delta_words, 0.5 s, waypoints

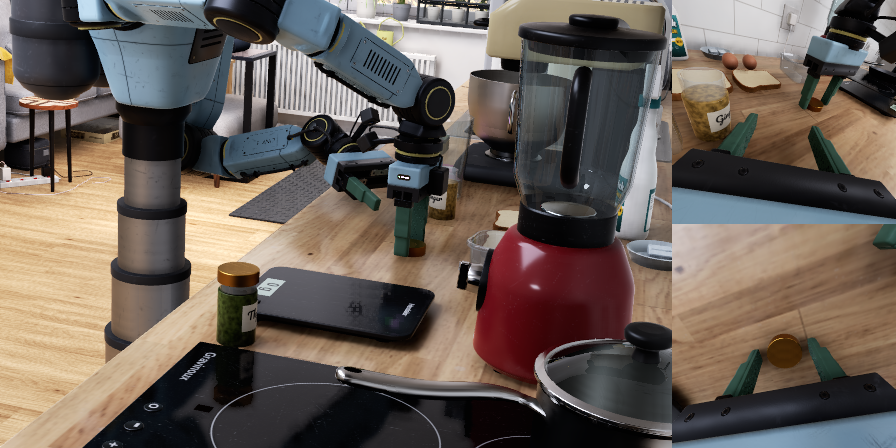R 137 441 1429, 0 100 0, 37 0 93, 64. L 120 421 1584, 54 26 -80, -82 -1 -57, 72. Camera 1368, 2 28 96, 100 -7 0

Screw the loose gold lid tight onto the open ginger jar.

R right 10 up 80 away 26 cw 7 open 8
